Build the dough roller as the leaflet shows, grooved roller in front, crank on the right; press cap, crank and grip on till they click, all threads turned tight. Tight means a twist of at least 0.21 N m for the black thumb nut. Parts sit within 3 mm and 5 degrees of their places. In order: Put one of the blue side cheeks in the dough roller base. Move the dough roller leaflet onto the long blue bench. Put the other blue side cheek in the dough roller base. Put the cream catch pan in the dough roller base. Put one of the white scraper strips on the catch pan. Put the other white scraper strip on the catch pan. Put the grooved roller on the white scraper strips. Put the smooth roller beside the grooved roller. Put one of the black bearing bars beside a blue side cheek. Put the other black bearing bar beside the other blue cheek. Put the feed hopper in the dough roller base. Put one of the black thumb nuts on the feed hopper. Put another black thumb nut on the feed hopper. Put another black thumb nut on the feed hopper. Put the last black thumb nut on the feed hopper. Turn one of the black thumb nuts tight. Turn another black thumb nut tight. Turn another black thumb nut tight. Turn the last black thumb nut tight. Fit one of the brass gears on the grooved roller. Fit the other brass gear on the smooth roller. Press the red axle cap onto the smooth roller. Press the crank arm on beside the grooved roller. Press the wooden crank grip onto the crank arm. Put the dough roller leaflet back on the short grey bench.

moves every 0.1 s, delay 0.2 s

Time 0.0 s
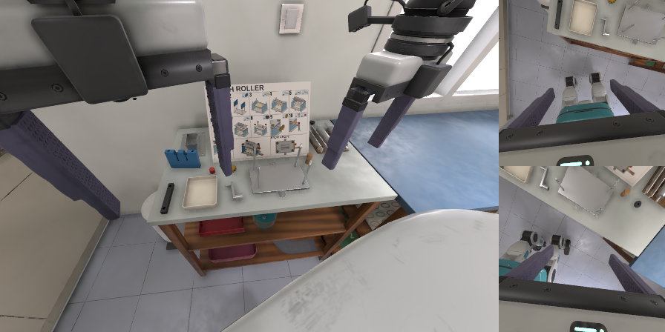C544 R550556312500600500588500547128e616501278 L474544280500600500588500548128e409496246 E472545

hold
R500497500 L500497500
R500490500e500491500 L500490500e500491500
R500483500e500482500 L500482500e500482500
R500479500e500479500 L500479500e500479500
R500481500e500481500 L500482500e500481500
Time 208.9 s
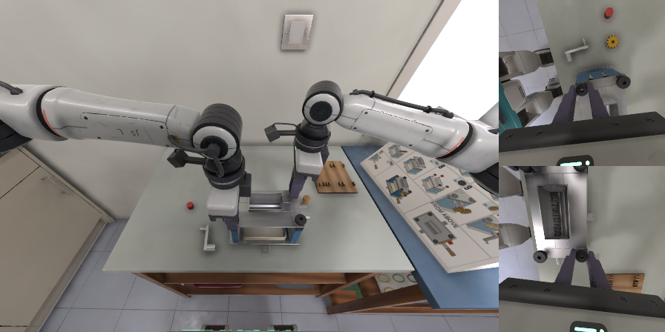C546 R530602319500600500537500593027e598544288 L487601295500600501526499597027e412526294 E500546

R501499500500558500500 L501499500501558500500
R501499499500558500500e500500500 L501499500501558500500
R501499499500558500500 L501499500501558500500
R501499499500558500500 L501499500501558500500
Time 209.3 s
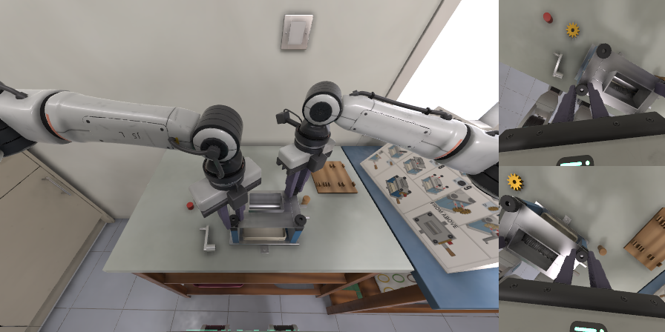C546 R530602319500600500596500529027e598545288 L487601295501600501592499540027e412528294 E500546

R500499499500558500500 L501499500501558500500
R500499499500558500500e499500500 L500499499500558500500e498500499
R500499499500558500500 L500499499500558500500
R500499499500558500500 L500499499501558501500
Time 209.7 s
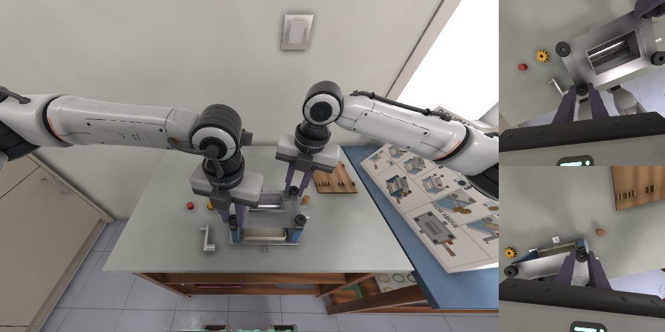C546 R530602319500600500583500444027e598545288 L487601295501600500589499454027e411529294 E500546

R500499499500554500500 L500499499501554501500
R500499499500533500500 L500499500501533500500
R500499500500511500500 L500499500501511500500
R500499500500502500500
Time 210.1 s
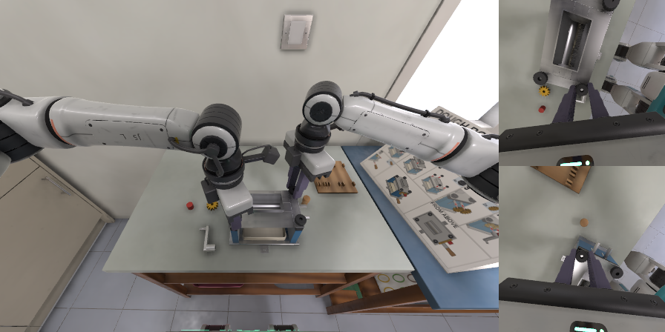C546 R530602319500600500525500403027e597547288 L487601295501600500536499407027e411531294 E500546

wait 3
R500498500
L500498500
R500497500
hold
hold
R500497500500500500511 L500498500500501500510
hold
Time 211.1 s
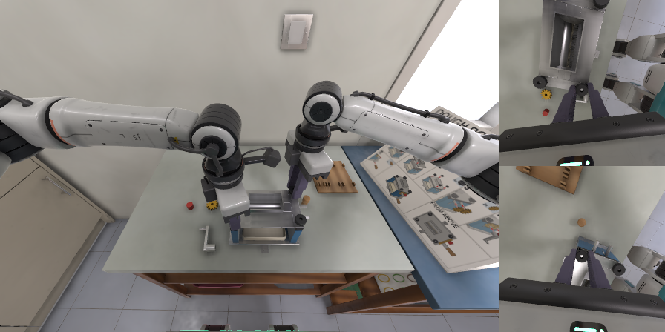C546 R530602319500600500523500403027e597547288 L487601295501600500534500406027e411531294 E500546

L500498500501500500500
hold
R500498499
hold
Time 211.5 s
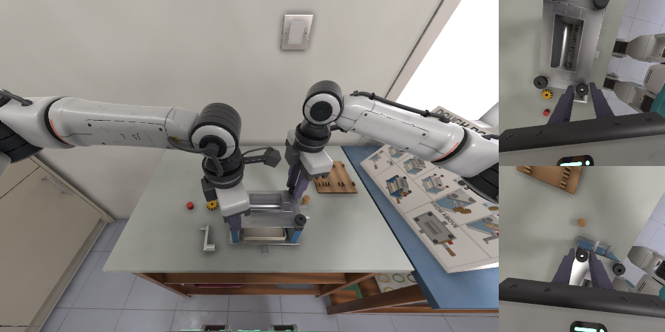C546 R530601319500600500523500403038e597547288 L487601296501600501534500406037e411531294 E500546

R500501499499487500500 L500501499500487500500
R500501499500463500500e501495500 L500501499499463500500
R500501500500447500500 L500500500499447500500
R500500500500443500500 L500500500500442500500e501495500
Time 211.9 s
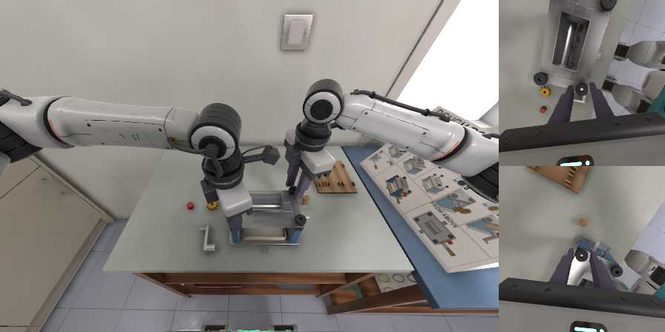C546 R530601319500600500548500412038e597546288 L487601295501600500557500418037e411531294 E500546

R500500500500442500500 L500500500500442499500
R500500500500442500500 L500500500500442499500
R500500500500442500500 L500500500499442499500e501494499
R500500500500442500500e501496500 L500500500499442499500
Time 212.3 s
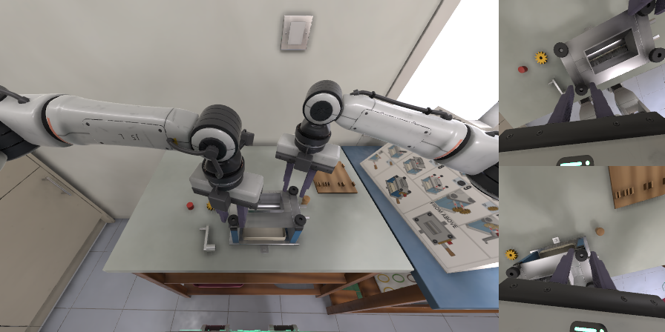C546 R530601319500600500598500481038e598545288 L487601295501600502600499493037e412529294 E500546

R500500500500442500500 L500499501500442500500
R500500500500442500500 L500500500500442500500
R500501500500442500500 L500501500500442499500
R500500500500442500500 L500500500500442499500
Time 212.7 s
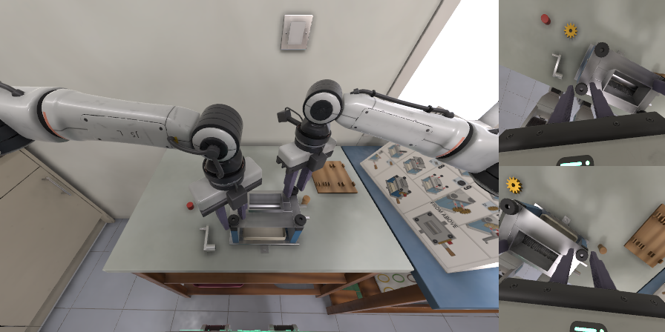C546 R530601319500600500576500565038e598544288 L487601295500600502568498574037e412526294 E500546

R500500500501442500500e500497500 L499500500500442499500
R500500500501442500500 L500500500500443499500
R500500500500442500500 L500500500500443499500
R500500500500442500500 L500500500499442499500
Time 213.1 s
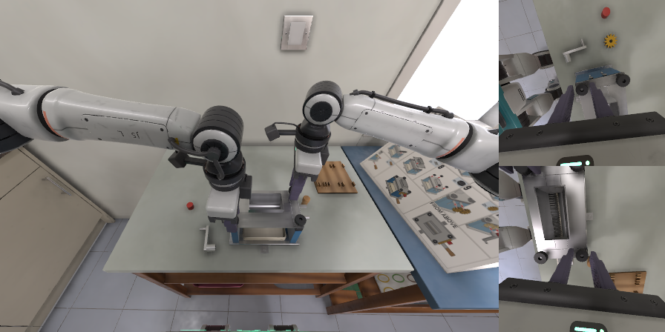C546 R530602319500600500497500600038e598544288 L487601295500600502486498599037e413526294 E500546

R500500500500442500500e500496500 L500500500499442499500e501494499
R500500500500442500500 L500500500500442500500
R500500500501443500500 L500500500500442500500
R500500500501442500500 L500500500500442499500
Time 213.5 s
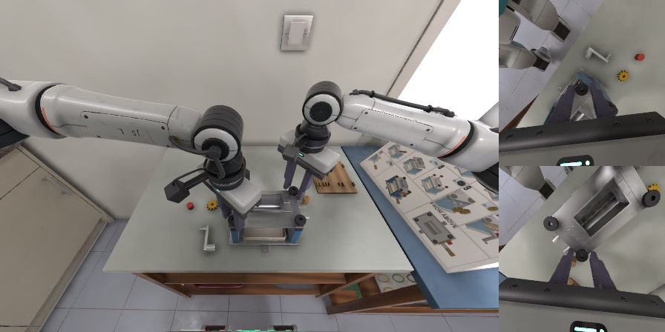C546 R530602319500600500420500560038e598543288 L487601295499600501414499551037e413524294 E500546

R500500500500442500500 L500500500500442499500
R500500500500442500500e500496500 L500500499500442500500e501493499
R500500500500442500500 L500500500499442500500
R501500500500442500500 L500500500500442499500
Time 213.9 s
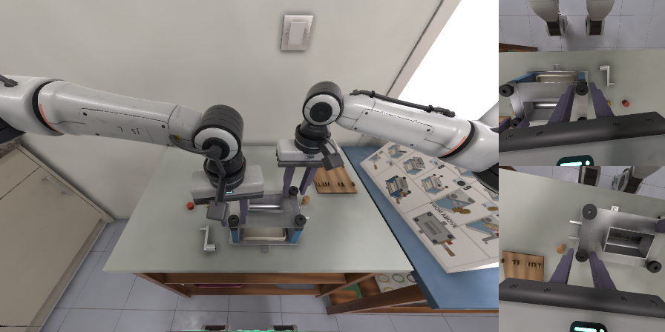C546 R530602319500600500403500476038e598542288 L487601295500600501406500465037e413522293 E500546

R500500500500456500500 L500500500500455499500
R500500500500479500500 L500500500500479500500
R500500500500495500463 L500500500500495500463
hold
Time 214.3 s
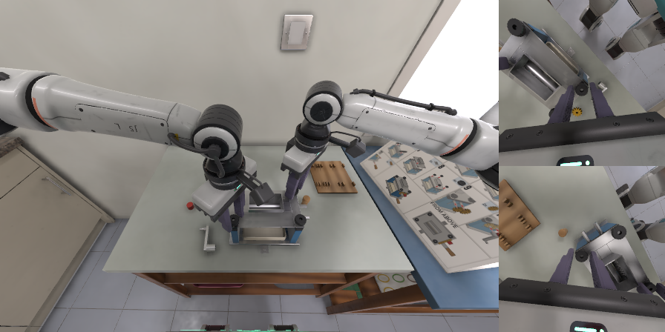C546 R530601319500600500436500423038e598542288 L487601295500600501446501416037e413520293 E500546

hold
hold
hold
hold
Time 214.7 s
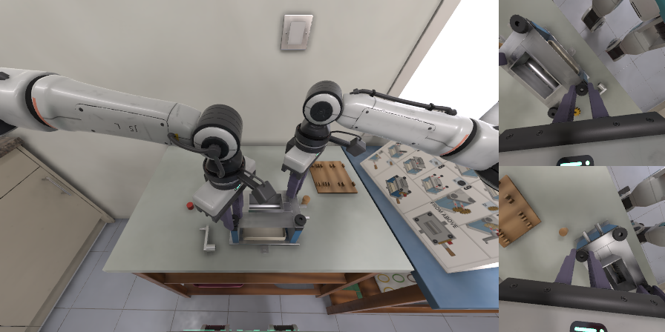C546 R530601319500600500436500423027e598542288 L487601295500600500446501416026e413520293 E500546

R500500500500513500500 L500500500500514500500
R500500500500537500500 L500500500500537501500e501501501
R500500500500553500500 L500500500500553501500
R500500500500557500500e500500500 L500500500500557501500
R500500500500558500500 L500500500500558501500
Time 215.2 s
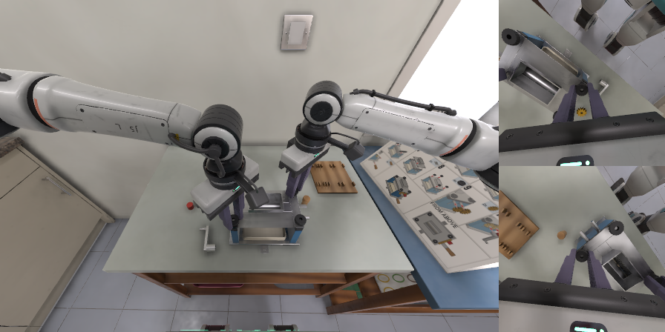C546 R530602319500600500412500452027e598543288 L487601295500600501419500442026e413521293 E500546

R500500500500558500500 L500500500500558501500
R500500500500558500500e500500500 L500500500500558501500
R500500500500558500500 L500500500500558501500
R500500500500558500500 L500499500501558501500
